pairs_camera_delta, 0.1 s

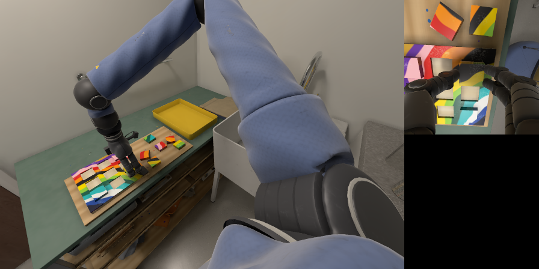R -324 145 673, 0 76 65, 73 44 -52, 45, tips 0 -35 176, 15 33 178, -15 33 178. Head -42 40. Camera 616, 0 -76 -65

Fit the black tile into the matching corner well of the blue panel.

position x=+0 y=+1 z=+1 rotation rx=-0.2 ry=-0.1 rz=+0.1 grip=-15 thumb thumb_x=+0 thumb_y=+9 thumb_z=-2 index index_x=+0 index_y=-8 index_z=-2 middle middle_x=+0 middle_y=-7 middle_z=-1
